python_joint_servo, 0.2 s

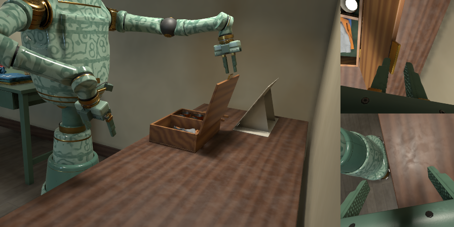R joints 61 64 -89 108 106 -61 -36, 365 -236 157, -2 44 -90, 100 -1 -3, 101. L joints 86 20 -66 37 96 -99 -45, 679 279 357, 29 -1 -96, 96 1 29, 25. Torso joints 481. Base. Camera 1009 -1023 516, -41 87 -28, 89 44 7
right.servo_j([1.056, 1.111, -1.550, 1.891, 1.854, -1.065, -0.620])
right.gripper.move(0.101)
left.servo_j([1.504, 0.353, -1.144, 0.650, 1.668, -1.728, -0.790])
left.gripper.move(0.025)
torso.move(0.481)
base.move(0.000, 0.000, 0.000)

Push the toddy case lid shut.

left.servo_j([1.493, 0.357, -1.144, 0.656, 1.662, -1.717, -0.791])
